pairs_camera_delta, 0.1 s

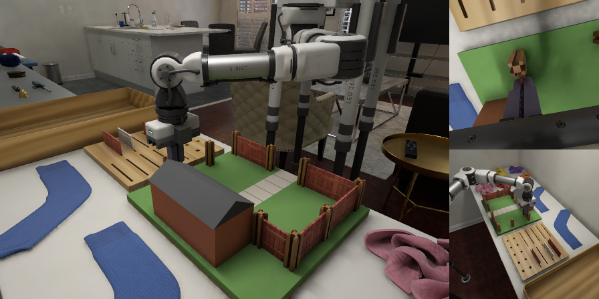R -111 43 667, 0 90 44, 73 -30 62, 3. Base. Camera 406, 0 -90 -43

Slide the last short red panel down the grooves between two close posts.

position x=+0 y=+1 z=+0 grip=+17
